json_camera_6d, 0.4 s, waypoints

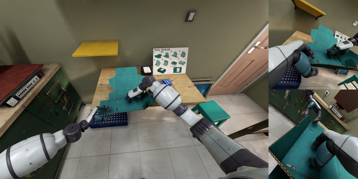R -8 104 819, -2 62 79, -99 9 -10, 40, tips 21 27 152, 30 85 153, 6 89 154. L -204 190 714, 79 17 59, 26 78 -57, 45, tips 21 -25 154, 30 -91 155, 6 -90 155. Base. Head -4 47. Camera 1491, 0 -69 -73
{"right": {"position": [-0.008, 0.104, 0.819], "rotation": [0.127, 0.781, -0.611, -0.992, 0.085, -0.096], "gripper": 0.040, "thumb": [0.021, 0.027, 0.152], "index": [0.030, 0.085, 0.153], "middle": [0.006, 0.089, 0.154]}, "left": {"position": [-0.204, 0.190, 0.714], "rotation": [0.560, -0.601, -0.571, 0.260, 0.782, -0.567], "gripper": 0.045, "thumb": [0.021, -0.025, 0.154], "index": [0.030, -0.091, 0.155], "middle": [0.006, -0.090, 0.155]}, "base": [0.000, 0.000, 0.000], "head": [-0.074, 0.818]}

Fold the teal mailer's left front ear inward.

{"right": {"position": [-0.009, 0.113, 0.829], "rotation": [0.130, 0.778, -0.615, -0.990, 0.063, -0.130], "gripper": 0.042, "thumb": [0.022, 0.027, 0.153], "index": [0.030, 0.090, 0.155], "middle": [0.006, 0.090, 0.154]}, "left": {"position": [-0.204, 0.186, 0.716], "rotation": [0.560, -0.601, -0.570, 0.259, 0.781, -0.568], "gripper": 0.045, "thumb": [0.021, -0.025, 0.154], "index": [0.030, -0.091, 0.155], "middle": [0.006, -0.090, 0.154]}, "base": [0.000, 0.000, 0.000], "head": [-0.075, 0.818]}
